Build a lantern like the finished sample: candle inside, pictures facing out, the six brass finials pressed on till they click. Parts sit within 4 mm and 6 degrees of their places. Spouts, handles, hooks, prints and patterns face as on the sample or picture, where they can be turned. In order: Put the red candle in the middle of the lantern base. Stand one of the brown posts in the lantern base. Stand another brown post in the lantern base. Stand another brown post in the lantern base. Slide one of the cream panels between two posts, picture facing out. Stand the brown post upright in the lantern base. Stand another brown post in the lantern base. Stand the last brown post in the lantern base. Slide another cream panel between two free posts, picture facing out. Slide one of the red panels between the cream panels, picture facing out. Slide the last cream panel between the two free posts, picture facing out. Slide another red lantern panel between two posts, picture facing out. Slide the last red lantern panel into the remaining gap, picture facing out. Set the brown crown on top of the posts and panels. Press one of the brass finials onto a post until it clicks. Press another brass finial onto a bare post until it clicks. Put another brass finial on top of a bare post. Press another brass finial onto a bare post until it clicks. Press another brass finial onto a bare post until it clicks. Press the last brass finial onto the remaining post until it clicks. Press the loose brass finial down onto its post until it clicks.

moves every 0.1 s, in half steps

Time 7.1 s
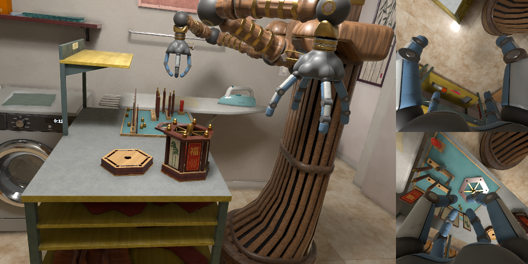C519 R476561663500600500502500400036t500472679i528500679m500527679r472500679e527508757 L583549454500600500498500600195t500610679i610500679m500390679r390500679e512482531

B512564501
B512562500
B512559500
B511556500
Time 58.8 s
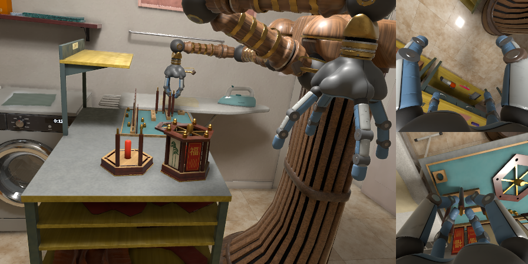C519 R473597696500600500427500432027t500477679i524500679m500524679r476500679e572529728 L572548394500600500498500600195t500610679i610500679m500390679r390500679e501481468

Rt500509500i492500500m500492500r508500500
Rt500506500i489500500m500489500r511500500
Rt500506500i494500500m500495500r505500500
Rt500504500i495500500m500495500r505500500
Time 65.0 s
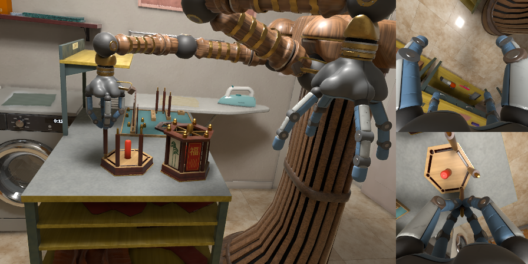C519 R423591516500600500408500461009t500486678i514500678m500515678r486500678e488519598 L572549394500600500498500600195t500610679i610500679m500390679r390500679e501481468

R504518502
R504518502
R504522502
R504526504
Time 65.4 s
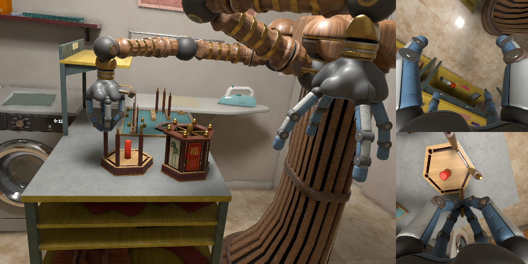C519 R423594516500600500408500461009t500487678i514500678m500515678r486500678e488521598 L573549394500600500498500600195t500610679i610500679m500390679r390500679e501481468

R502526504
R502522504e501506490
R504516502e501502488
Rt500521486i469500478m500469478r531500478e501510488
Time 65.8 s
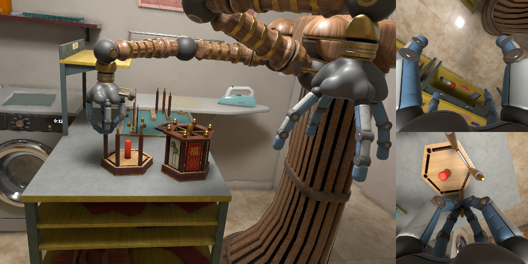C519 R423596516500600500408500461008t500487677i514500677m500515678r486500678e488521598 L573549394500600500498500600195t500610679i610500679m500390679r390500679e501481468

hold
hold
R504506504t500516490i476500484m500476484r524500484
R504498504t500506497i491500495m500491495r509500495
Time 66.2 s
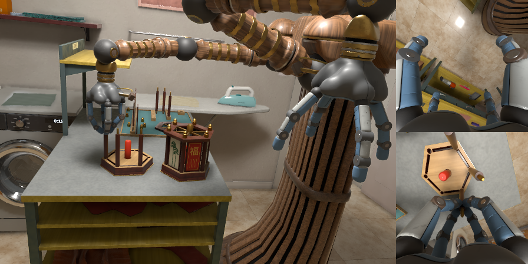C519 R423596516500600500408500461009t500486678i514500678m500515678r485500678e488521598 L572549394500600500498500600195t500610679i610500679m500390679r390500679e501481468

R502496504t500499500i501500500m500501500r499500500
Rt500499500r499500500
R504498502t500498499i501500499m500501499r499500499
R504496502t500498499i501500499m500502499r498500499
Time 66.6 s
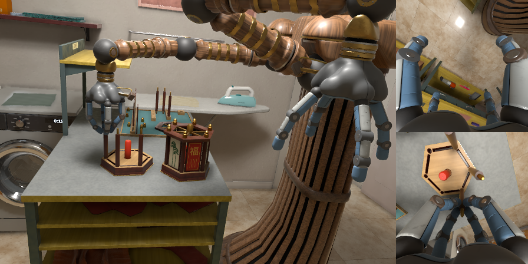C519 R423596516500600500408500461014t500484678i516500678m500517678r483500678e488521598 L572549394500600500498500600195t500610679i610500679m500390679r390500679e501481468

R504484502t500494500i506500500m500505500r495500500
R504468502t500494501i508500501m500507501r493500501
R504458502t500495501i506500501m500505501r495500501
R504452502
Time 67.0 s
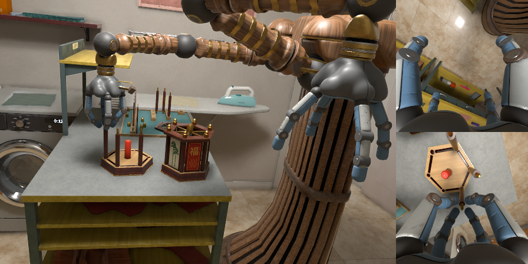C519 R423589516500600500408500461026t500477678i523500678m500523678r477500678e488519599 L572549394500600500498500600195t500610679i610500679m500390679r390500679e501481468

R504448504
R507446509t500499500
R522438524500504500500e499468528
R536430542500508500500e497458554
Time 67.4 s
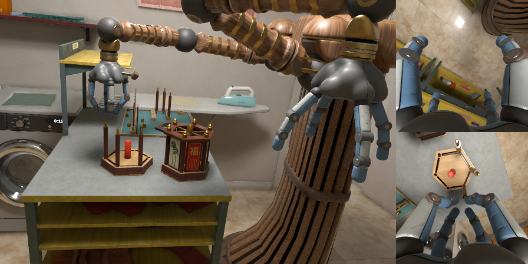C519 R426576519500600500407500463027t500476678i523500679m500524678r477500678e488512603 L572549394500600500498500600195t500610679i610500679m500390679r390500679e501481468

R546424557500510500500e497454568
R552424562500512498500
R552422566500514498500
R551426568500512498500
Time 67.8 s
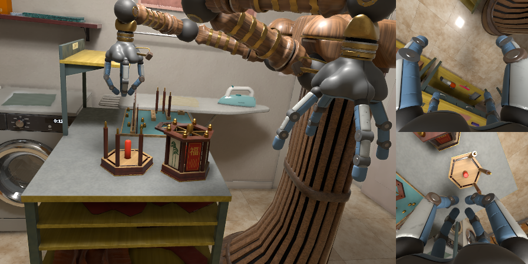C519 R436559533499600500404499472028t500476678i523500679m500524678r477500678e488502621 L572549394500600500498500600195t500610679i610500679m500390679r390500679e501481468

R547432575500512498500e513464574
R544442583500514496500e516466576
R539452592500514496500e520474580
R532462600500514498500e524482585
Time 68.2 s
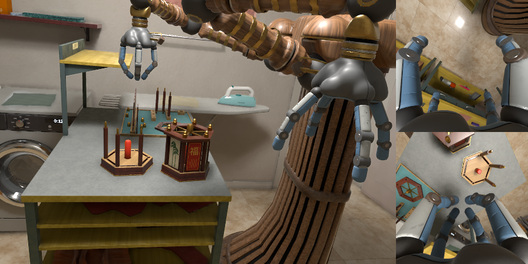C519 R445547551499600500402499481028t500476678i523500679m500524678r477500678e492494641 L572549394500600500498500600195t500610679i610500679m500390679r390500679e501481468

R525474607500514498500e527492589
R519486610500514498500e529498587
R513500610500514498500e532506586
R507510609500514498500e532512580
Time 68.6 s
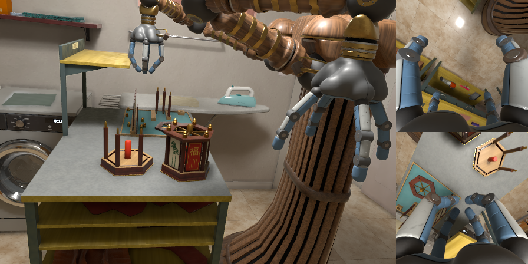C519 R448545575499600499400499492028t500476678i523500679m500524678r477500678e500492663 L572549394500600500498500600195t500610679i610500679m500390679r390500679e501481468

R503516611500512498500e535514576
R501518611500512498500e537514572
R503520609502512498500e537518568
R503520609502512498500e540518564
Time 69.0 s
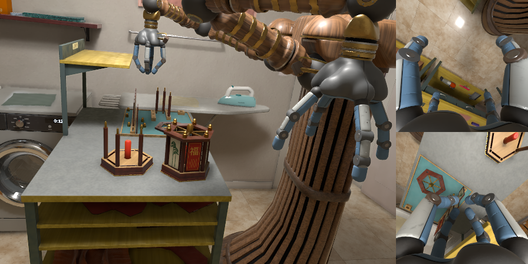C519 R448550600500600500400500501028t500476678i523500679m500524678r477500678e509496681 L572549394500600500498500600195t500610679i610500679m500390679r390500679e501481468

R501518609500512498500e542520563
R501518609500512500500e544518559
R501520607502512500500e545516555
R501520607502512500500e543516549
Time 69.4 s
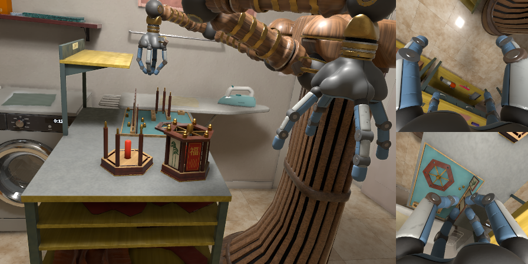C519 R448554624500600500401500511028t500476678i523500679m500524678r477500678e520499695 L572548394500600500498500600195t500610679i610500679m500390679r390500679e501481468

R501518607500512500500e545514547
R501520607500512500500e544518543
R501518607502510500500e542516538
R501518605502510500500e541514534
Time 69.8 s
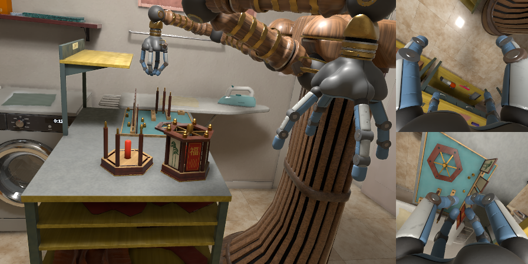C519 R447559648500600500402500519028t500476678i523500679m500524678r477500678e531503706 L572548394500600500498500600195t500610679i610500679m500390679r390500679e501481468

R501518605502512500500e537516530
R501520605502512500500e535520528
R501520605500512500500e536518526
R501522605500512500500e532512521
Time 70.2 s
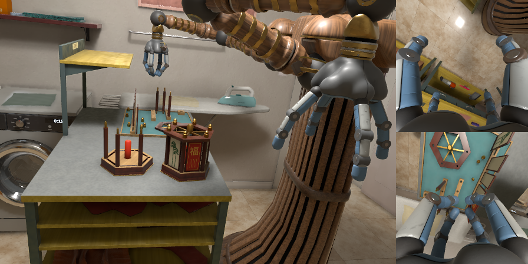C519 R447564672500600499404501528028t500476678i523500679m500524678r477500678e541506714 L572549394500600500498500600195t500610679i610500679m500390679r390500679e501481468

R503526605502512500500
R504528603502512500500
R504536599502512500500e523522514
R505542593502512502500e517520512
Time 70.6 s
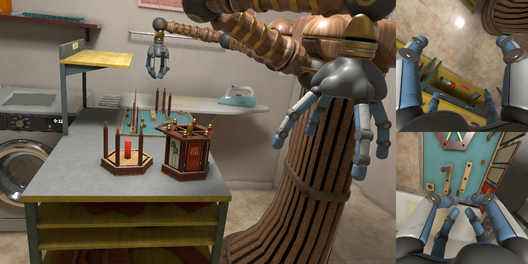C519 R447572695501600499407501537028t500476678i523500679m500524678r477500678e548511718 L572548394500600500498500600195t500610679i610500679m500390679r390500679e501481468

R505544573502512502500
R507544551502508500500
R503536526502504500500
R503526508
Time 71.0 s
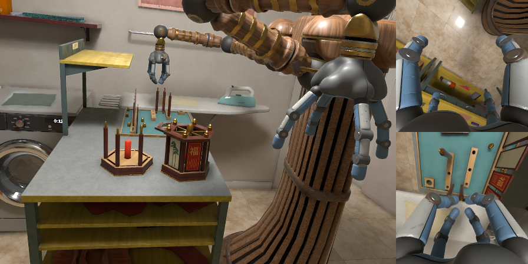C519 R448581705501600499409501542028t500476678i523500679m500524678r477500678e551517720 L572548395500600500498500600195t500610679i610500679m500390679r390500679e501481468

R502512500
R502502498
hold
hold
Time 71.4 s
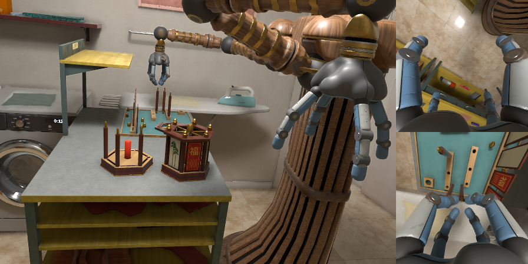C519 R448582705500600500409500542028t500476678i523500679m500524678r477500678e551518720 L572548394500600500498500600195t500610679i610500679m500390679r390500679e501481468

R504512498
R504530498502502502500e496514500
R504544498e496518500
R502550498500500500500
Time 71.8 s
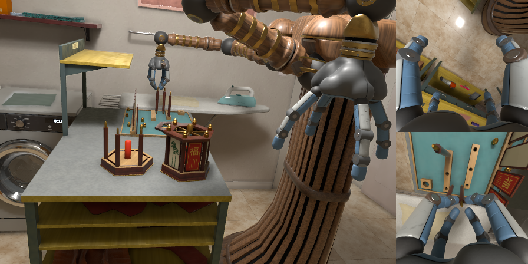C519 R448590705500600500410500543028t500476678i523500679m500524678r477500678e552520721 L572549394500600500498500600195t500610679i610500679m500390679r390500679e501481468

R502546498
R502534496
R502516498
hold
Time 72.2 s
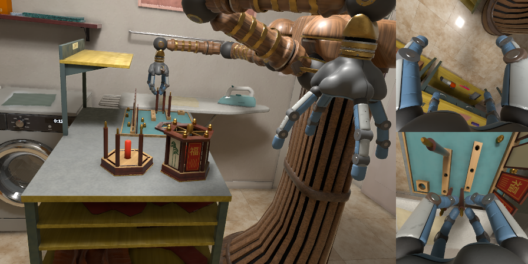C519 R448597705500600500410500543028t500476678i523500679m500524678r477500678e552525721 L572548395500600500498500600195t500610679i610500679m500390679r390500679e501481468

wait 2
R502498498t500502500i498500500m500498500r502500500
Rt500508500i492500500m500492500r508500500
Rt500505500i496500500m500496500r503500500
Rt500506497i490500495m500490495r510500495
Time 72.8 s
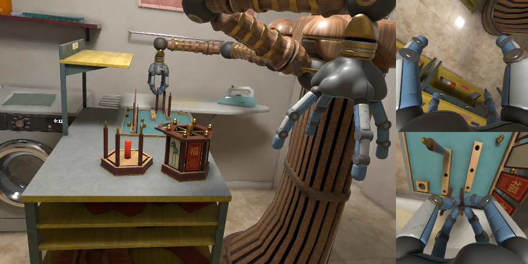C519 R448597705500600500410500543017t500482679i519500679m500519679r481500679e552525721 L572548394500600500498500600195t500610679i610500679m500390679r390500679e501481468

Rt500501500i498500500m500498500r502500500
Rt500503501i497500501m500497501r503500501
Rt500503499i495500498m500495498r505500498
Rt500512492i482500488m500482488r518500488
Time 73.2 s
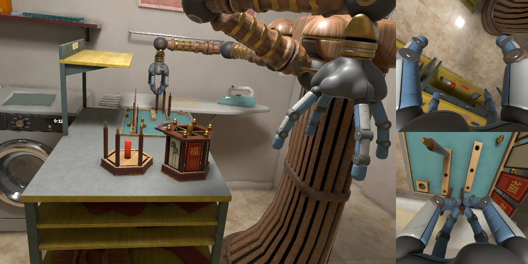C519 R448597705500600500409500543013t500484679i516500679m500516679r484500679e552525721 L572548394500600500498500600195t500610679i610500679m500390679r390500679e501481468

Rt500519486i471500478m500471478r529500478
Rt500519487
hold
Rm500474481
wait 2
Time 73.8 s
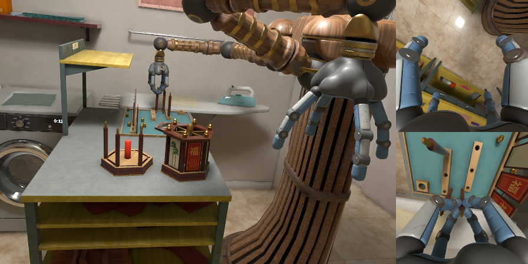C519 R448597705500600500410500543009t500485676i514500676m500514676r486500676e552525721 L572548394500600500498500600195t500610679i610500679m500390679r390500679e501481468

R502484498
R502468498
R502456498e494476497
R502450496e494472497 Le494510503
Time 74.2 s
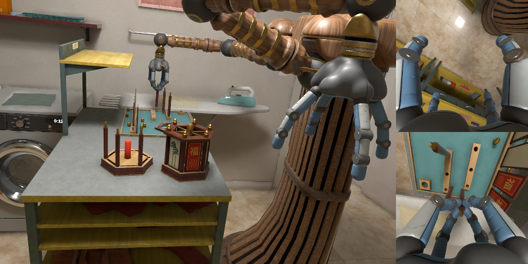C519 R448590705500600500410500543009t500485676i514500676m500514676r486500676e552522721 L572548394500600500498500600195t500610679i610500679m500390679r390500679e501481468

R503458488500498500500e490478495
R504470476500496500500e490484495
R505474452500490500500
R507478426500486500500
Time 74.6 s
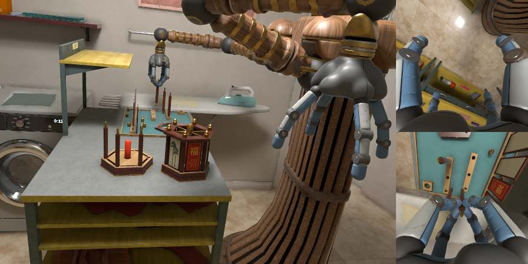C519 R448583697500600500407500537009t500485676i514500676m500514676r486500676e551518720 L572548395500600500498500600195t500610679i610500679m500390679r390500679e501482468

R510486406500484500500e479494490
R509490394500482500500e473498487
R509496390500482500500e464502482
R511500391498482498500e462504480
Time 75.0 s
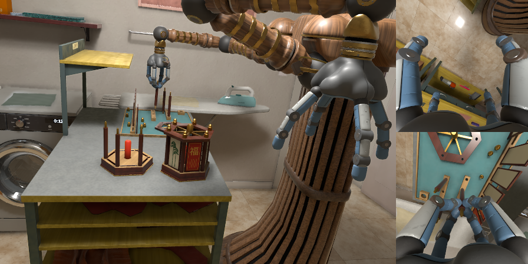C519 R450582674499600501403499525009t500485676i514500676m500514676r486500676e547517718 L572549394500600500498500600195t500610679i610500679m500390679r390500679e501481467

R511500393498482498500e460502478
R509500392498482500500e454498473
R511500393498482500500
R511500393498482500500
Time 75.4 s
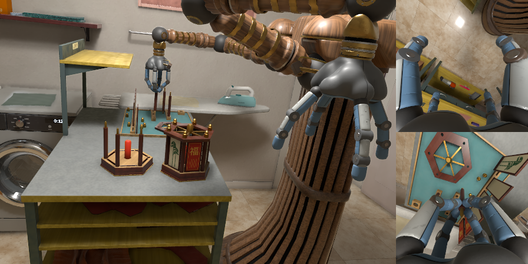C519 R452583653500600501401500512009t500485676i514500676m500514676r486500676e538516713 L572549394500600500498500600195t500610679i610500679m500390679r390500679e501482468

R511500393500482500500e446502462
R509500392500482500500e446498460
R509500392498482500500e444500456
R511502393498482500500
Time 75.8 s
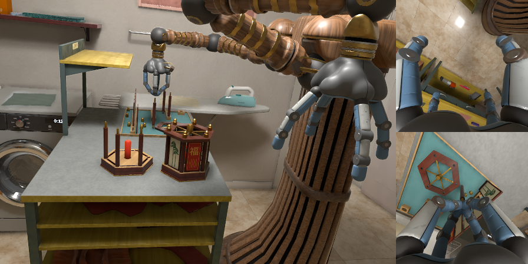C519 R454583626500600501400500496000t500491674i508500673m500507672r492500673e526516704 L572549394500600500498500600195t500610679i610500679m500390679r390500679e501482468

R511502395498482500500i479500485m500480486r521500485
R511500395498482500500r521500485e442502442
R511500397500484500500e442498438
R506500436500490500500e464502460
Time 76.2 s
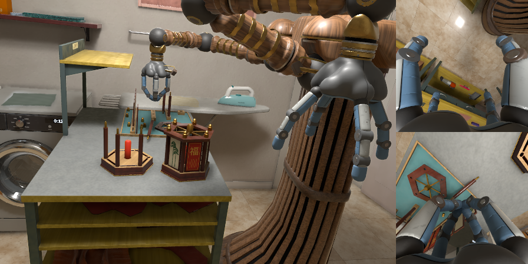C519 R456584603500600501401500484000t500489675i510499674m501509673r491499674e514516692 L572549394500600500498500600195t500610679i610500679m500390679r390500679e501482468

Rt500515490
R502498504i477501483
Rt500515490i478501484
Rt500509494i486500490m499487491r514500490
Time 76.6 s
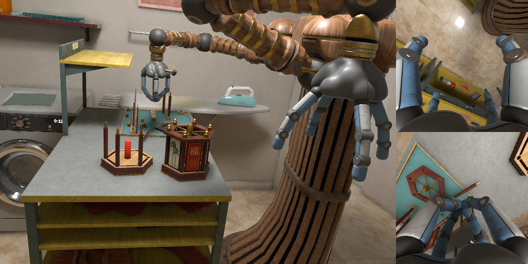C519 R456584602500600501401500483000t500489675i510499674m501509673r491499674e512516690 L573549394500600500498500600195t500610679i610500679m500390679r390500679e501482467

Rt500503498i494500496m498495497r505499496
Rt500497501i503499501m498504502r497499501
Rt500495502i506499503m498508504r494499503
Rm499507503
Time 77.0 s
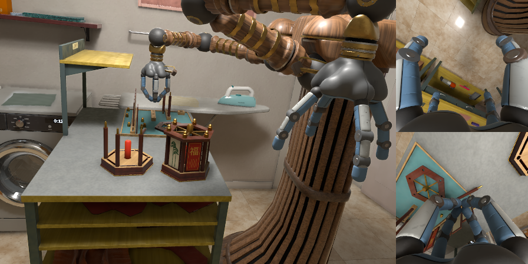C519 R456584602500600500401500483010t500484677i514498676m499514676r486498676e512516690 L572549394500600500498500600195t500610679i610500679m500390679r390500679e501482467

Ri503500502m499504502
Rt500509495i488501493m500488493r511500493
Rt500517490i476501484m500476484r524501484
Rt500519488i473501480m501473481r527501481
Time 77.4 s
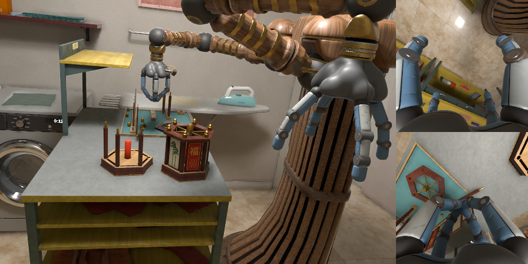C519 R456584603500600500401500483002t500488674i510499674m499510673r490498673e512516690 L572549394500600500498500600195t500610679i610500679m500390679r390500679e501482467

Rt500511494i484500490m500485490r516501490
Rt500504498i493500496m501493496r507501496
Rt500498501i501501501m501502501r498501501
Rt500494502i506501503m501507503r493502503
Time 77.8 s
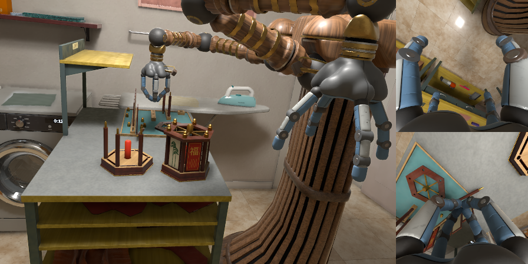C519 R456584603500600500401500483004t500487675i511499674m499511674r489499674e512516690 L572549394500600500498500600195t500610679i610500679m500390679r390500679e501482467

Rt500495502
Rr496501502
Rt500508496i490500494m500490494r510500494
Rt500517490i478500485m500477485r523500485
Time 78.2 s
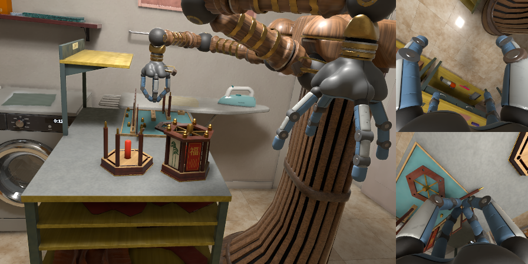C519 R456584603500600500401500483006t500487675i511500674m500512674r488500674e512516690 L572549394500600500498500600195t500610679i610500679m500390679r390500679e501482467

Rt500520488i473500481m500473482r528500481
Rt500513492i481500486m500480487r519500487
Rt500506496i489500493m500489494r511500494
Rt500500499i497499499m499497499r502500499
Rt500494502i506499503m499506503r494499503
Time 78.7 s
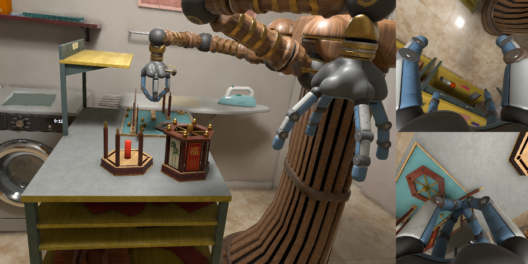C519 R456584603500600500401500483004t500487675i510499674m500511674r489499674e512516690 L572549394500600500498500600195t500610679i610500679m500390679r390500679e501482467

Rt500495502i507499503m499506503r493499503
hold
Rt500507497i491500495m500491495r509500495
Rt500516491i477501485m500478486r523501486
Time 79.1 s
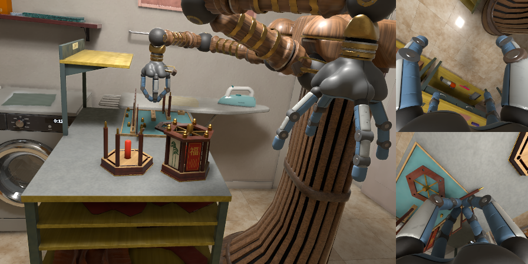C519 R456584603500600500401500483005t500487675i512499674m499512674r488499674e512516690 L572549394500600500498500600195t500610679i610500679m500390679r390500679e501482467

Rt500519488i472501481m500473481r527501481
Rt500512493i482500488m500482488r518501488
Rt500505497i491501494m500491494r509501494
Rt500499501i499501500m501499500r501501500
Rt500494503i507501504m501507504r493500504
hold
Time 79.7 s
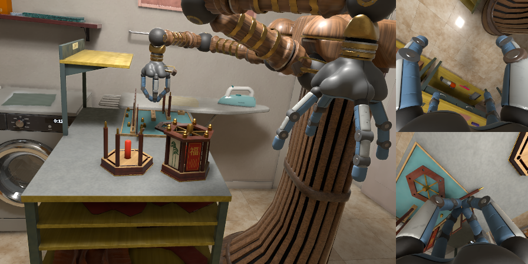C519 R456584603500600500401500483009t500485676i513500676m500513675r487499675e512516690 L572549394500600500498500600195t500610679i610500679m500390679r390500679e501482467

hold
Rt500504497i494500496m500494496r506500496
Rt500514492i480500488m500481488r520501488
Rt500520487i472500480m500472480r528501480
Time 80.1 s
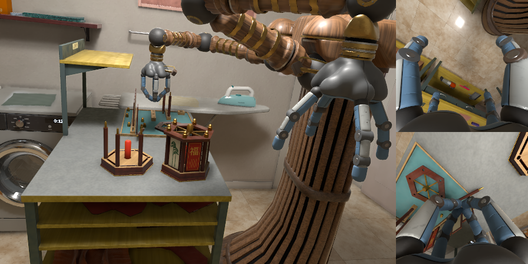C519 R456584603500600500401500483003t500488674i510500674m500510673r490499673e512516690 L572549394500600500498500600195t500610679i610500679m500390679r390500679e501482467

Rt500515490i478500484m500478484r522500484
Rt500508495i487500491m500486491r513500491
Rt500502499i495500497m500495497r505500497
Rt500496502i504500502m500504502r496499502
Rt500494503i507499504m499507504r493499504
Ri506499503m499506503
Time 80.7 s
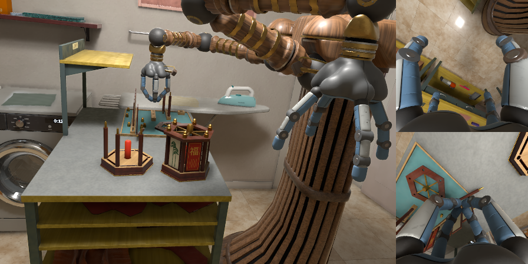C519 R456584603500600500401500483011t500484677i514499676m499515676r486498676e512516690 L572549394500600500498500600195t500610679i610500679m500390679r390500679e501482467

Rt500499501i502500501m500502501r498500501
Rt500510495i487501492m500487492r513501492
Rt500518489i475501483m500474483r525501483
Rt500519488i474500482m500474482r526501482
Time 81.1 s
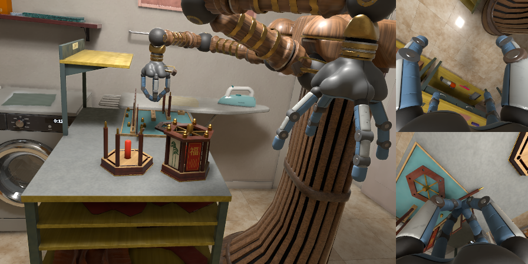C519 R456584603500600500401500483001t500488674i509499673m499510673r490499673e512516690 L572549394500600500498500600195t500610679i610500679m500390679r390500679e501482467

Rt500512492i482500488m501482488r518500488
Rt500506497i491500495m501491495r509500495
Rt500499500i499500500m501499500r501500500
Rt500494503i507499504m501507504r493501504
Rt500495502
Ri505500502m501505502r495501502
